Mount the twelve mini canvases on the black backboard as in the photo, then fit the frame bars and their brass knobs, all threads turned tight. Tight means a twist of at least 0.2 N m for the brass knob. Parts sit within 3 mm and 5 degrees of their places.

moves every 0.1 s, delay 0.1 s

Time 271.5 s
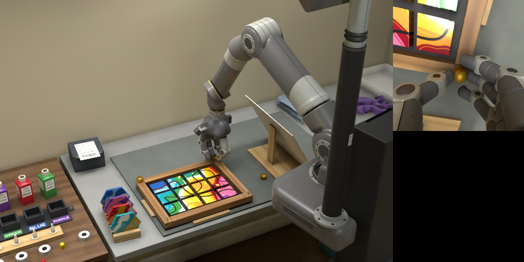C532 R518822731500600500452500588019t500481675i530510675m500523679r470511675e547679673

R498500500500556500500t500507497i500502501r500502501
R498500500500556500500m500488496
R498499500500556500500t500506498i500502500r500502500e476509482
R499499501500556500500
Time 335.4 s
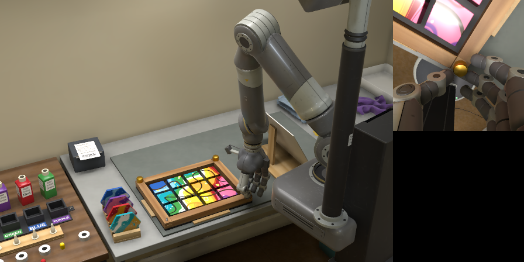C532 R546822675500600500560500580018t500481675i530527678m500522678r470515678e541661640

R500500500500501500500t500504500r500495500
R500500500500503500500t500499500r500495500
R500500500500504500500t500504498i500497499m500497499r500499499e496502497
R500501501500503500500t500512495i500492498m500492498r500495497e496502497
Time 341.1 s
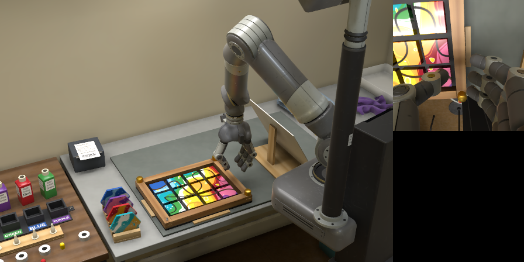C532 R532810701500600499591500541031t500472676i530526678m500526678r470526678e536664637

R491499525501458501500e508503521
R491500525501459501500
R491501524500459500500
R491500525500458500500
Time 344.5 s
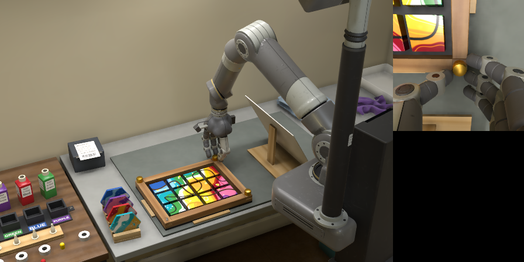C532 R520822733500600500460500592016t500480676i530520678m500519678r470520678e544680670

R500500499500501500500t500499500i500496501r500496501
R500500500500501500500t500499500i500496501r500496501
R500500500500502500500i500495500m500499500r500495500
R500501500500504500500i500494500r500494500
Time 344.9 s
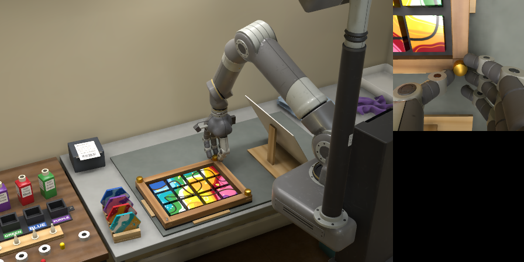C532 R520822733500600500462500592017t500481676i530516678m500521678r470515679e544680670

R500501499500506500500i500499500r500494500
R500501499500508500500r500494500
R500502498500510500500t500506498i500496499m500497499r500498499
R500502498500512500500t500515494i500491496m500492497r500495496
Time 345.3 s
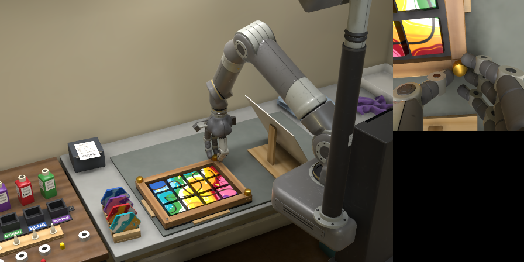C532 R520822733500600500469500595017t500481676i530513679m500520678r470510679e543681669

R501503499500513500500t500522490i500487495m500487496r500492495
R501503499500514499500t500523489i500487494m500486495r500491495
R500503499500514499500i500487495
R500503499500513500500m500486495r500497499
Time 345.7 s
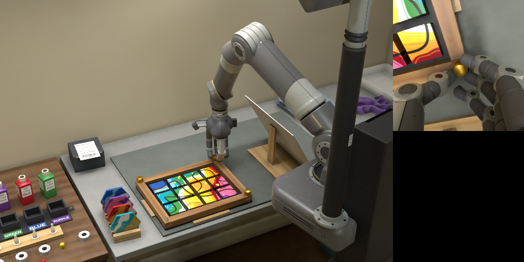C532 R520823732500600500490500599011t500485675i530511678m500519678r470501674e541681668

R500503500500509500500
Rt500519491
hold
hold
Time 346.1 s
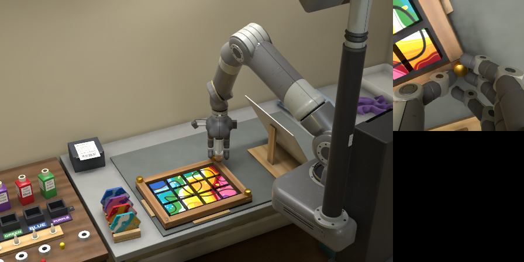C532 R520823731500600500502500600010t500486674i530511678m500519678r470499673e539681667

R500503500500505500500
R500503499500513500500
R500503499499521499500
R499503498499527499500
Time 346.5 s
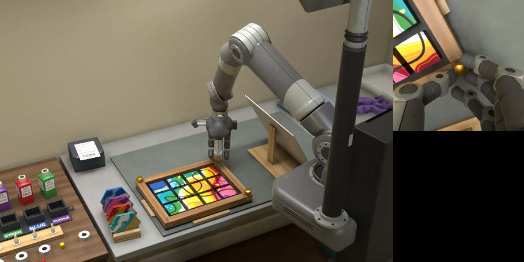C532 R520823731499600500511500599010t500486674i530511678m500519678r470499673e539681666

R499503498500530499500
R499503498500531500500e484508488
R499503498500532500500
R499503498500532499500
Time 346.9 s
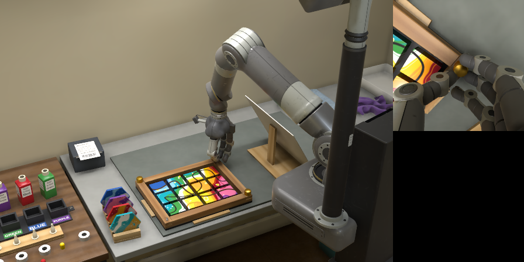C532 R520823730499600500552501586010t500486674i530510678m500519678r470499673e533684662

R499503498500532499500
R499503498500532499500
R500503498500532499500t500517492m500483493
R500503499500531499500
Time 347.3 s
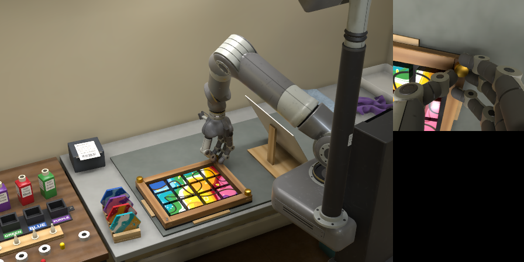C532 R518823729499600500585500552011t500487673i530508677m500521678r470499673e527687657

R500503498500531500500i500493496m500480492
R500503498500532500500
R500504498499532499500i500501501m500476491
R499504499499532499500i500505503m500473489
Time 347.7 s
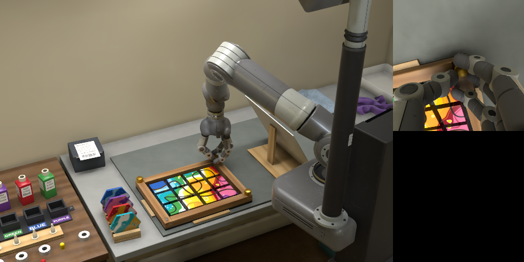C532 R517822729499600501600501509014t500488673i530500673m500526679r470499673e523690652

R500500500500500500500t500515494i500509505m500473490
Rt500514494i500510505m500474491
Rt500514493i500498499m500483494
Rt500511495i500498499m500485496
